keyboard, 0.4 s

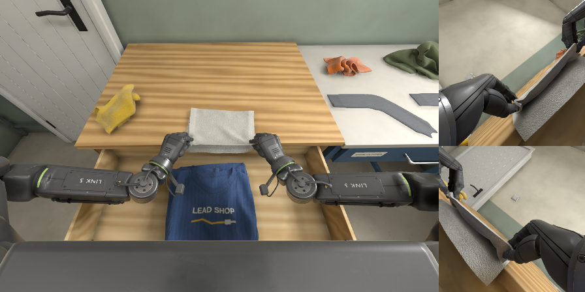R 113 464 312, -30 68 67, -28 -73 62, 0, tips 14 31 105, 19 42 106, 2 39 106, -11 38 102, -24 39 92. L -99 463 313, 30 68 67, -27 73 -62, 0, tips 12 -34 104, 18 -47 107, 4 -39 104, -11 -39 103, -23 -40 92. Base. Head 0 57. Camera 638, 0 84 54, 100 0 0

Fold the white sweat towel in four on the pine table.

R> d1 f7 s11 i2 j1 L> a4 f6 s8 i2 l1
